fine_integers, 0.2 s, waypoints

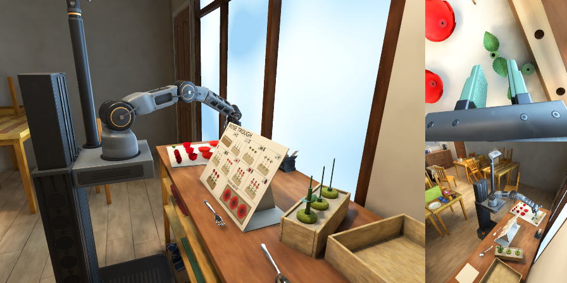R 682 267 103, 17 47 -87, 94 -35 -1, 31. Base. Camera 94 -1040 500, 32 90 -28, 94 -33 0
68209,26730,10333,-22800,-15811,-6083,3075,0,0,0

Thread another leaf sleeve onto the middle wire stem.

68783,28484,8830,-22808,-15812,-6095,3075,-1,0,-3
